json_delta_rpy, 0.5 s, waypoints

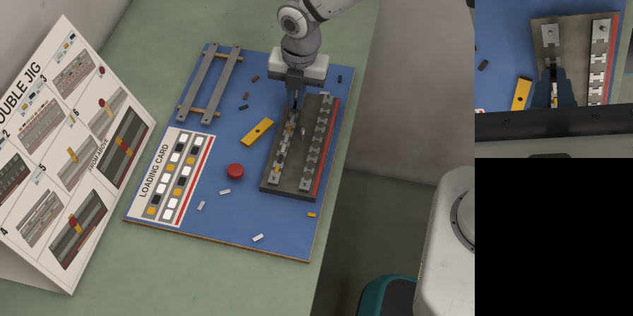R 482 -143 66, 1 -1 -100, -100 -7 -1, 7. Camera 269 738 991, 23 -59 -77, -94 -33 -3

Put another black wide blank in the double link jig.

{"arm": {"position": {"x": 0.2, "y": 1.1, "z": -13.6}, "rotation": {"roll": 0.1, "pitch": 0.0, "yaw": 0.0}, "grip": 0.00}}
